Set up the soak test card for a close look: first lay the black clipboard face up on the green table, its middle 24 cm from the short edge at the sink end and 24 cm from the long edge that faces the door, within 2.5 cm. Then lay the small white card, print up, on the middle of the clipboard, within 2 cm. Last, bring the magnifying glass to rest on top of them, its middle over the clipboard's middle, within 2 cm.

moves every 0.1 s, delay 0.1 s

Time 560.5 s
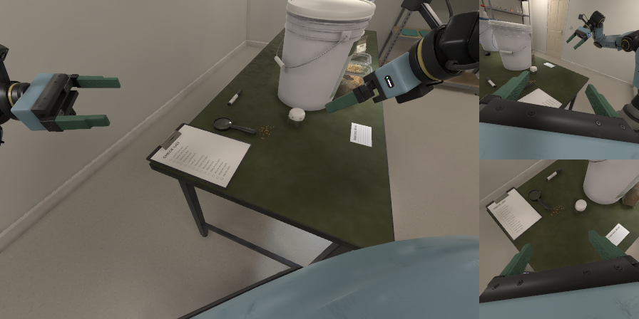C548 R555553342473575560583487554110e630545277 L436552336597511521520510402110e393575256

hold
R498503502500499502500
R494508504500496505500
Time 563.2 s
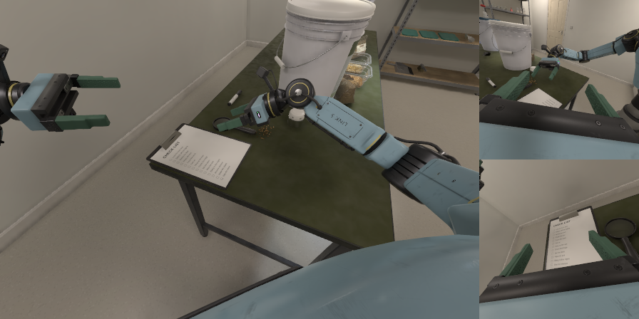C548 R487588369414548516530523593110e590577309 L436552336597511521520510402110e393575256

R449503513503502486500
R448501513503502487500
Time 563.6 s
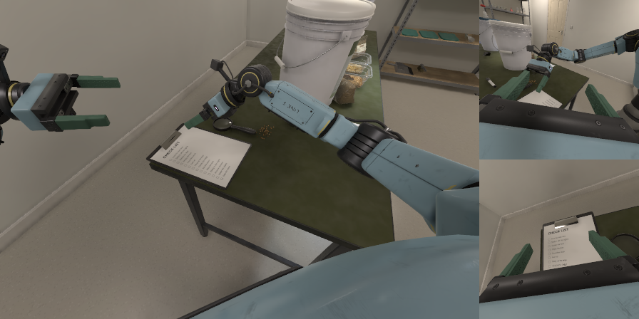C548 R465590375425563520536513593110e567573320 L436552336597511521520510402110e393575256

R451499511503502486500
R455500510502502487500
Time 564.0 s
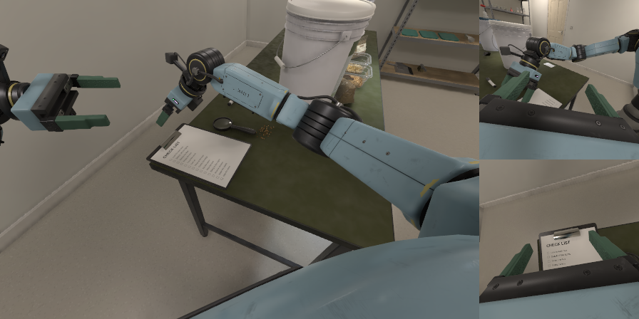C548 R445589380440576523539503592110e541562326 L436552336597511521520510402110e393575256

R489501503501501497500
hold
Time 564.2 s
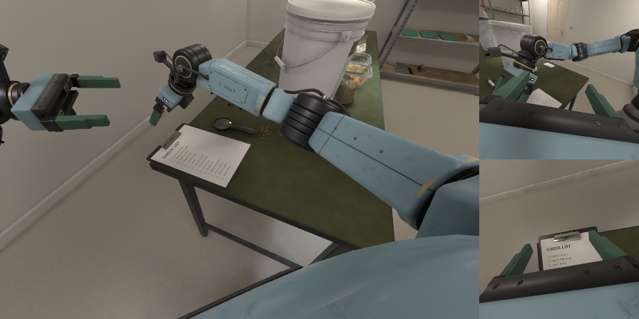C548 R441589381443578524539501592110e533558325 L436552336597511521520510402110e393575256

hold
hold
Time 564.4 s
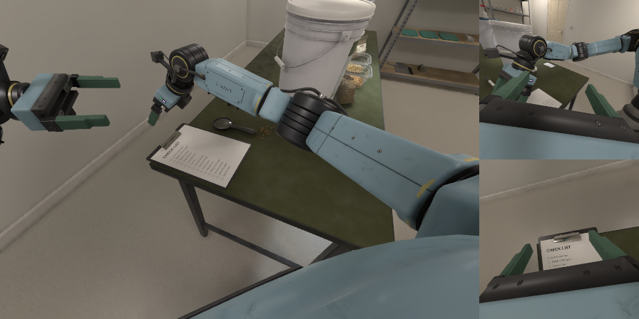C548 R440590381443579525540500592110e531557325 L436552336597511521520510402110e393575256

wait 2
R500502500 L500502500
R500508500e499509499 L500509500e500509500
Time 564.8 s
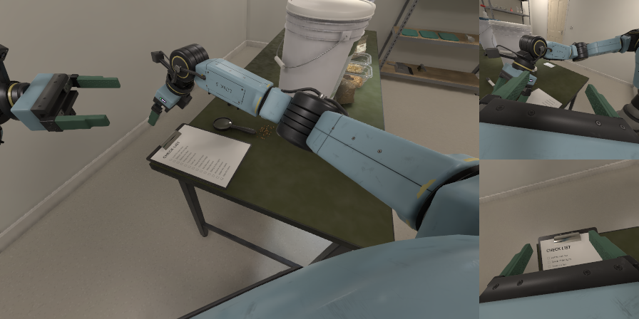C548 R441590381443578525540500592110e531558325 L436552336597511521520510402110e393575256

R500517500e499517500 L500517500e500517500
R500525500e499522499 L500524500e500522500
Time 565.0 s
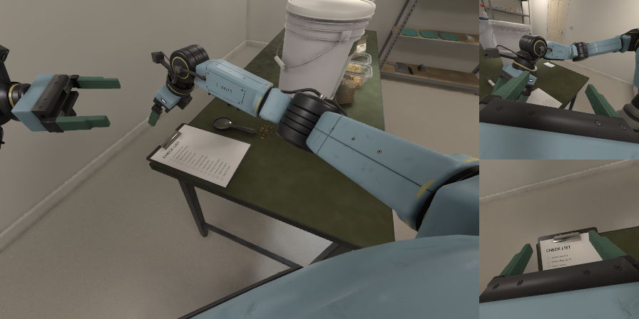C548 R440590381443578525540500592110e531558325 L436552336597511521520510402110e393575256

R500524501e499522499 L500524500e500522499
R500522500e499521500 L500523500e500521500
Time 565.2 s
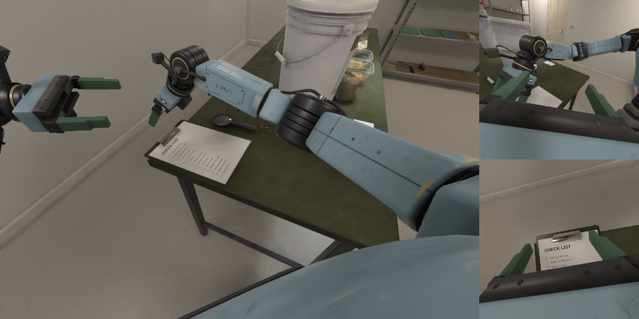C548 R441591381443579525540500592110e531560324 L436554336597511521520510402110e393576256

R500521500e500520500 L500521500e500521500
R500521500e500520500 L500520500e500520500
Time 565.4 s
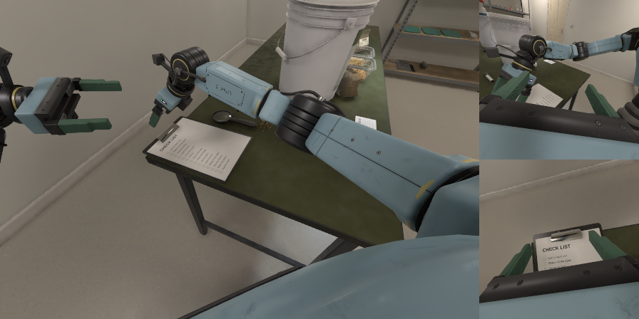C548 R440591381443578525540500592110e531559324 L436554336597511521520510402110e393575256

R500519500e499519500 L500518500e500519501
R500518500e499519500 L500518500e500519501
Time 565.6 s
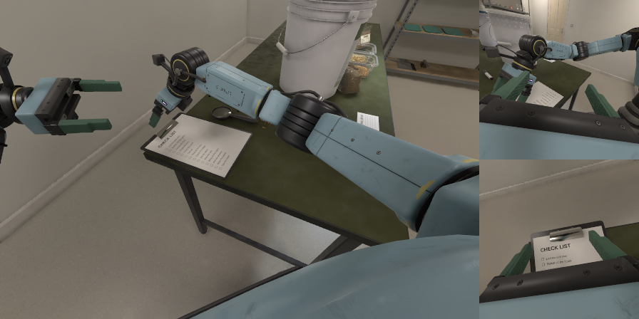C548 R441591381443578525540500592110e531559324 L436554336597511521520510402110e393575256

R500515500e500518501 L500515500e499518501
R500509500e500512501 L500509500e499513502
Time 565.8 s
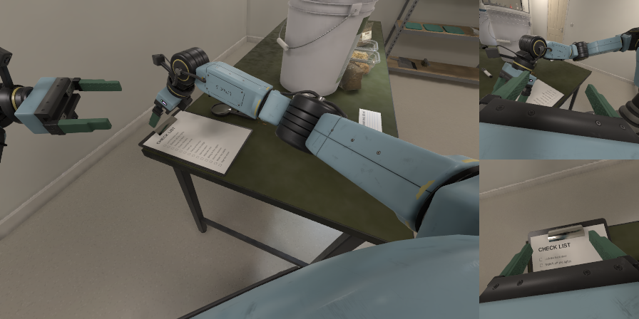C548 R441591381443578525540500592110e531559324 L436554336597511521520510402110e393575256

hold
hold
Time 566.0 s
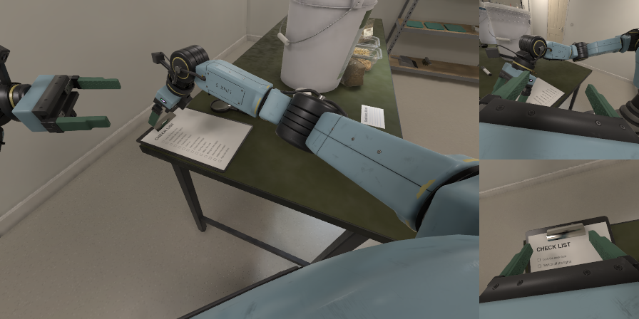C548 R441590381443579525540500592110e531558325 L436552336597511521520510402110e393575256

hold
hold
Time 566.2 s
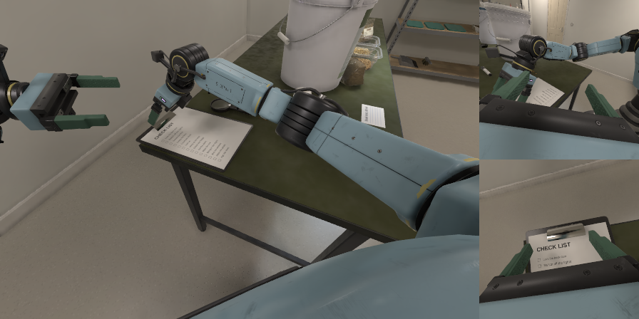C548 R440589381443578525540500592110e531558325 L436552336597511521520510402110e393575256

R496512506500501500500
R492521512500502501500
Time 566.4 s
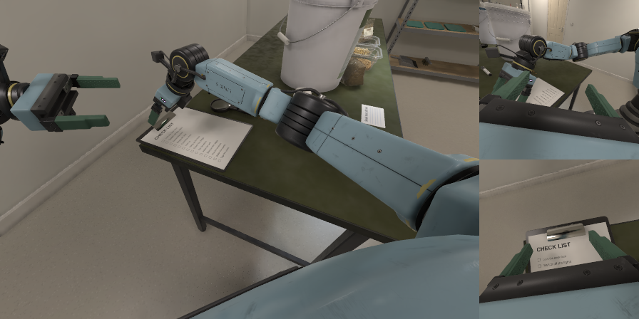C548 R440589381443578525540500592110e531558325 L436552336597511521520510402110e393575256

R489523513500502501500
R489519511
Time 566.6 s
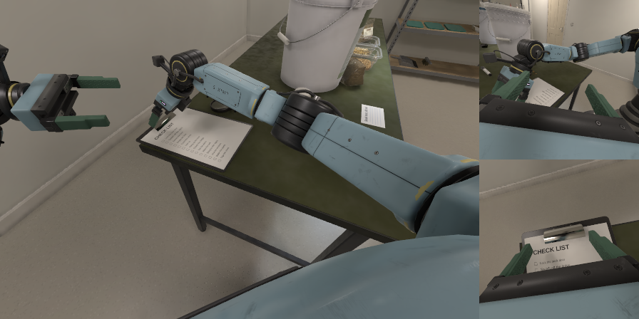C548 R439594384443578526541500591110e528558324 L436552336597511521520510402110e393575256

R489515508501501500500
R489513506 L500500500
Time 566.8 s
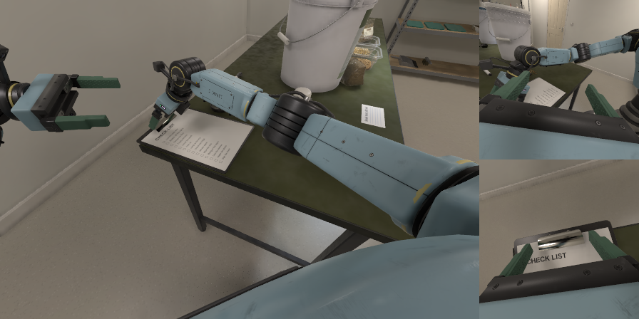C548 R437598386443578526542500591110e523557322 L436552336597511521520510402110e393575256

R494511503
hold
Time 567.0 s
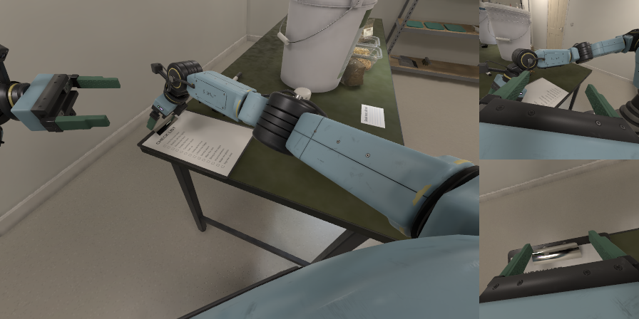C548 R434599388442577527542501591110e518555320 L436552336597511521520510402110e392575256

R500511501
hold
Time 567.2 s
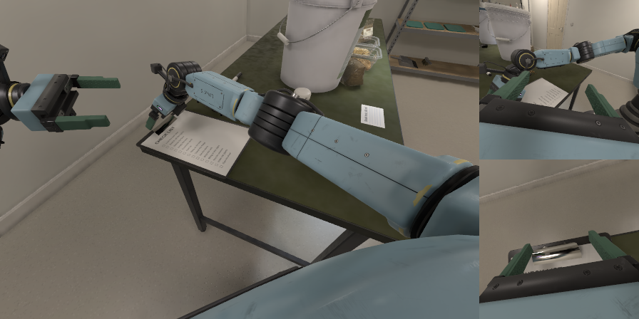C548 R433599388441577526542502591110e517554320 L436552336597511521520510402110e392575256

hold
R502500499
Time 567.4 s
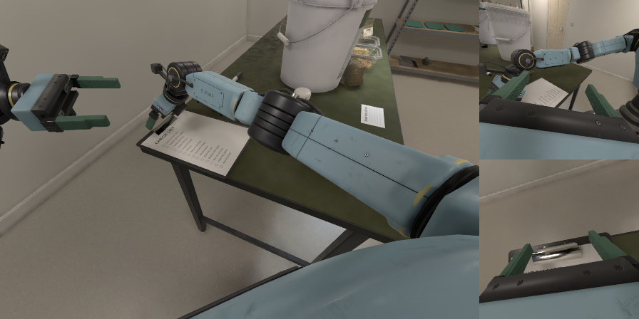C548 R433599388441577526542502591110e517554320 L436552336597511521520510402110e392575256

R504491496
R507493490
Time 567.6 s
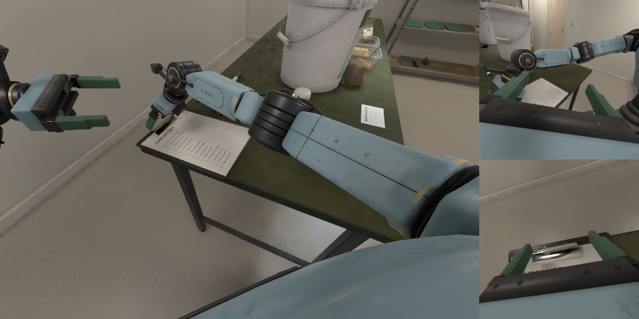C548 R434599387442577525542502591110e518555320 L436552336597511521520510402110e393575256

R508502485
R505512489
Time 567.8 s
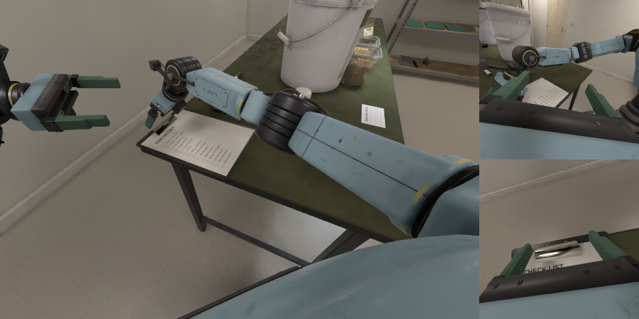C548 R435597385443578527543500590110e522556322 L436552336597511521520510402110e393575256

R500514497500500500500
R499509500
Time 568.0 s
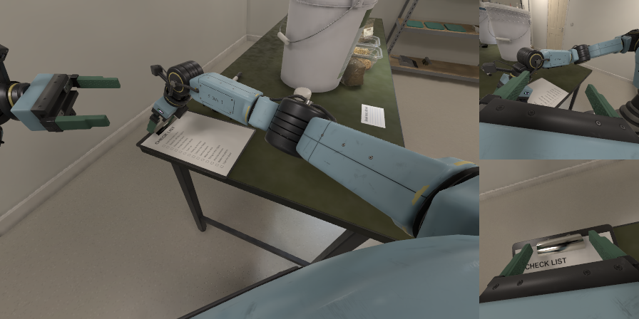C548 R436599383443578527543500590110e526560322 L436552336597511521520510402110e393575256

hold
hold
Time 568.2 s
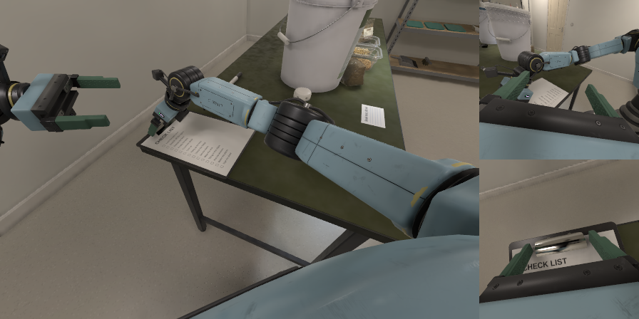C548 R436602383443578527543500590110e525561322 L436552336597511521520510402110e393575256

hold
R500500500500500500475
hold
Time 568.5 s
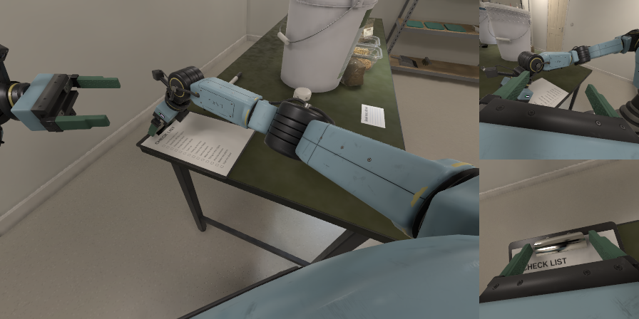C548 R436602383443578527543500590110e525561322 L436552336597511521520510402110e393575256

hold
hold
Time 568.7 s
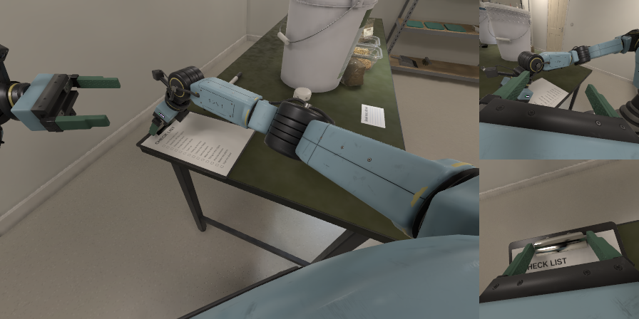C548 R436602383443578527543500590100e525561322 L436552336597511521520510402110e393575256

hold
hold
R500487500502500499500
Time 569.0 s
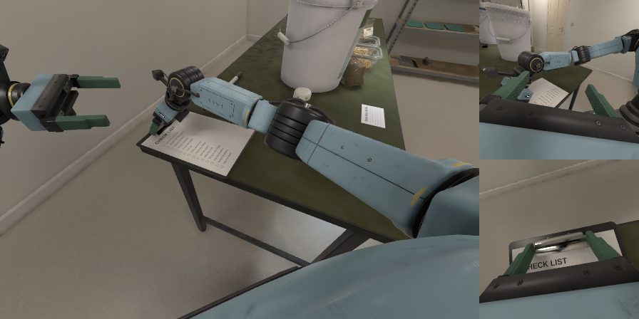C548 R436602383443578527543500590099e525561322 L436552336597511521520510402110e393575256

R501474501505500498500
R506466501507500496500
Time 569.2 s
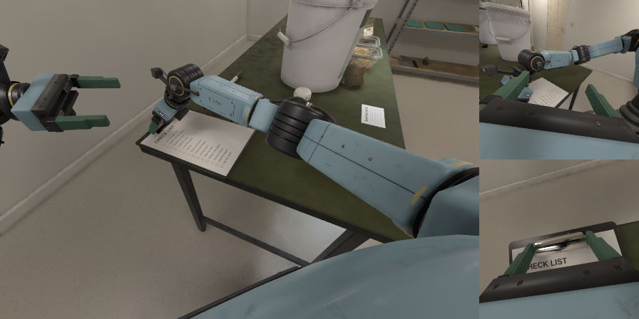C548 R436598383444577529543497590100e526560322 L436552336597511521520510402110e393575256

R515468499507500495500
R531477497505500497500
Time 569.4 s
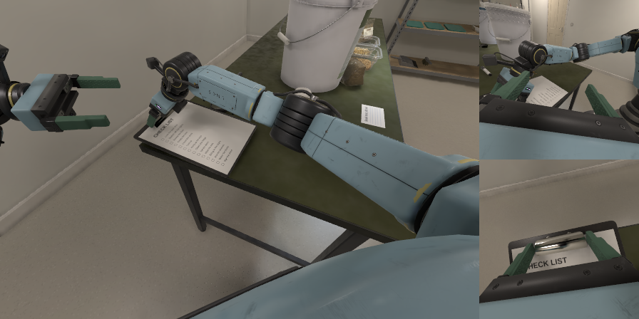C548 R438591383446577533543491590100e528558324 L436552336597510521520510402110e393575256

R546489495
R554498493e554515504
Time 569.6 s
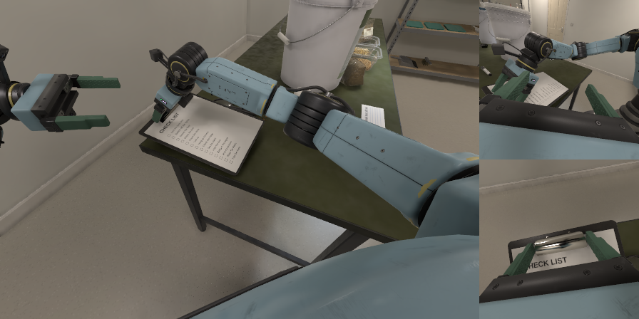C548 R448587382447577536543487589100e541559327 L436552336597510521520510402110e393575256

R555500492499499499500
R555501493
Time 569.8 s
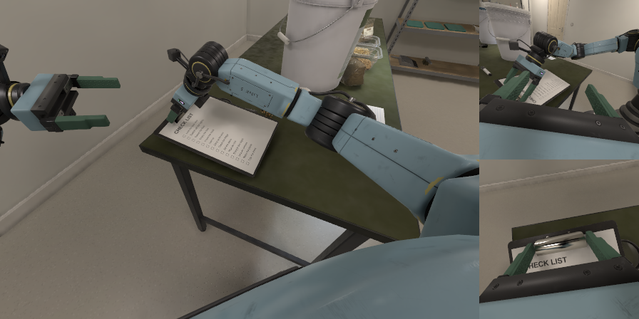C548 R457586380447577536543487590100e547560327 L436552336597511521520510402110e393575256

R556500494
R556501494
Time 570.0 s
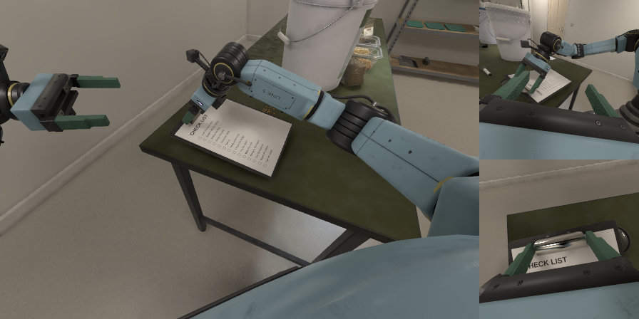C548 R469586379447577536542487590100e559562326 L436552336597510521520510402110e393575256

R555501494499499499500
R555501495
